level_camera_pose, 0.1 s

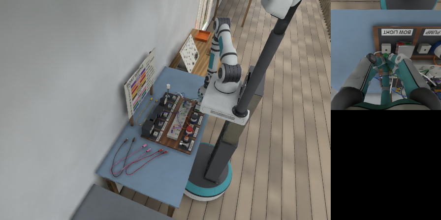R 377 1295 1270, -11 99 3, -96 -10 -26, 1, tips 0 -7 144, 8 -2 144, 6 7 145, -6 7 145, -9 -2 145. Base. Camera 2196, 3 76 65, 100 -4 0
R594824568489599503404490474001t500500500i500500500m500500500r500500500l500500500 B500500500

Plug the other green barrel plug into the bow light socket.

R594826567489599503404490474036t500525478i464511463m477469462r523468462l537511462
